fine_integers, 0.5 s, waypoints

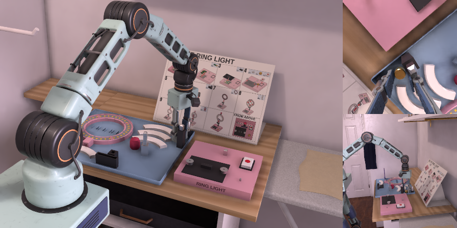R 619 -77 31, 0 0 -100, -93 36 0, 34. Base. Camera -559 -526 754, 82 34 -45, 41 -91 5
61930,-7664,3121,-17719,25900,23,3358,0,0,0

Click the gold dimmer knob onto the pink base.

61929,-7664,3095,-17718,25899,21,0,6,-2,3
